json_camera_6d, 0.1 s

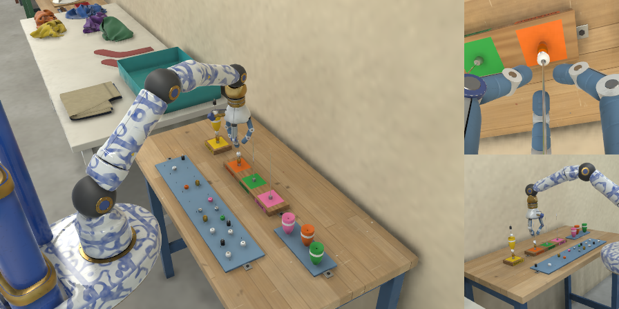R 22 -48 1567, 5 82 57, 27 -56 78, 23, tips 0 -19 146, 18 11 146, -16 9 146. Base. Camera 979, -5 -82 -57
{"arm": {"position": [0.022, -0.048, 1.567], "rotation": [-0.961, -0.115, 0.253, 0.273, -0.556, 0.785], "gripper": 0.023, "thumb": [0.000, -0.019, 0.146], "index": [0.018, 0.011, 0.146], "middle": [-0.016, 0.009, 0.146]}, "base": [0.000, 0.000, 0.000]}

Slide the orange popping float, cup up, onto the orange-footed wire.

{"arm": {"position": [0.022, -0.049, 1.567], "rotation": [-0.961, -0.115, 0.253, 0.273, -0.557, 0.785], "gripper": 0.027, "thumb": [0.000, -0.021, 0.146], "index": [0.019, 0.011, 0.146], "middle": [-0.018, 0.011, 0.146]}, "base": [0.000, 0.000, 0.000]}
